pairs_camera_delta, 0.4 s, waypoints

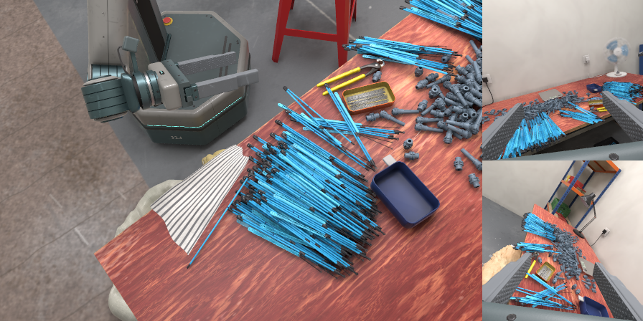R -2 -180 838, 92 -28 27, 38 48 -79, 102. L 297 -820 1079, 31 87 -40, -95 31 -6, 128. Camera 913, -9 -46 -88

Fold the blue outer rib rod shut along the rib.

R: position x=-11 y=+35 z=+6 rotation rx=-33.3 ry=-2.1 rz=-2.8 grip=-17 | L: position x=+0 y=+0 z=+0 rotation rx=-0.1 ry=+0.0 rz=+0.0
